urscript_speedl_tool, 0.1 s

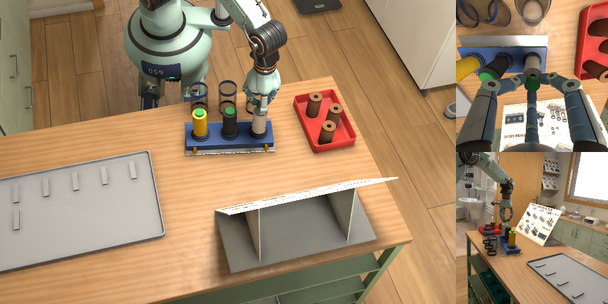R 109 1106 925, 0 100 0, 89 0 -45, 24, tips 0 -20 146, 18 10 146, -18 10 146. Base. Camera 1276, 1 83 56, 100 -1 0

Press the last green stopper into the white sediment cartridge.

speedl(in_tool([0.005, 0.004, 0.023, 0.00, 0.00, 0.00]), a=5)
rq_move(238)
set_thumb([0.000, 0.000, 0.000])
set_index([0.000, 0.000, 0.000])
set_middle([0.000, 0.000, 0.000])
set_base([0.000, 0.000, 0.00])
